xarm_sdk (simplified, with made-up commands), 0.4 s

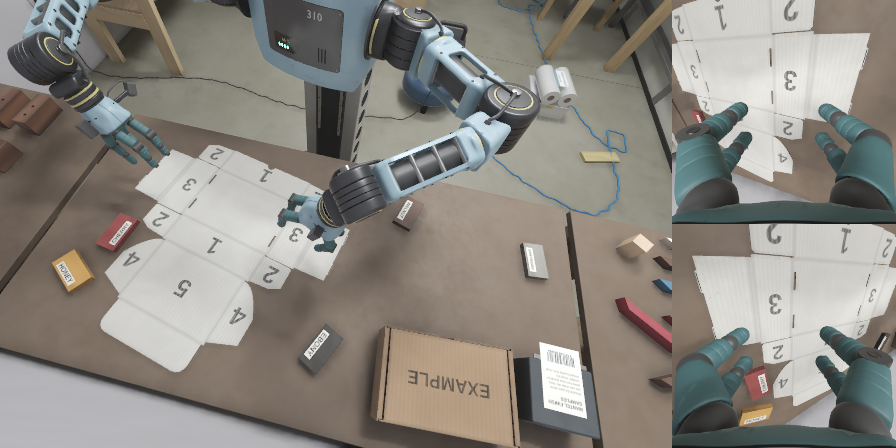R 497 -200 926, 0 43 -90, 0 90 43, 72, tips 19 -43 129, 19 45 130, -19 45 130, -19 -45 130. L 498 204 926, -1 -42 -91, 0 91 -42, 72, tips 19 43 129, 19 -45 130, -19 -45 130, -19 45 130. Base. Camera 728 349 1489, -43 -15 -89, -43 90 6
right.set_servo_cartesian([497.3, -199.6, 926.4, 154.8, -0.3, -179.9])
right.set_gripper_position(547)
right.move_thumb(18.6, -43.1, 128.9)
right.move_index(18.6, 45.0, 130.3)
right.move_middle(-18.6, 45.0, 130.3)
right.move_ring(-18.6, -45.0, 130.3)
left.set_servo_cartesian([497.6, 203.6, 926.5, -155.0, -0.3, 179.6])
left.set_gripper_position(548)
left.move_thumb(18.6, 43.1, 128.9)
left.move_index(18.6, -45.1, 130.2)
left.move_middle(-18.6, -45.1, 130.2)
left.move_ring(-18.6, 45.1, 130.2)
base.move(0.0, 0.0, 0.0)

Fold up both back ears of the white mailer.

right.set_servo_cartesian([536.1, -193.5, 891.0, 150.3, 0.2, -180.3])
right.set_gripper_position(267)
right.move_thumb(18.6, -24.5, 109.6)
right.move_index(18.6, 25.5, 110.0)
right.move_middle(-18.6, 25.5, 110.0)
right.move_ring(-18.6, -25.4, 110.1)
left.set_servo_cartesian([536.7, 195.4, 890.8, -150.3, 0.0, 179.8])
left.set_gripper_position(266)
left.move_thumb(18.6, 24.1, 109.6)
left.move_index(18.6, -25.8, 110.0)
left.move_middle(-18.6, -25.8, 110.0)
left.move_ring(-18.6, 25.7, 110.0)
base.move(0.0, 0.1, 0.0)
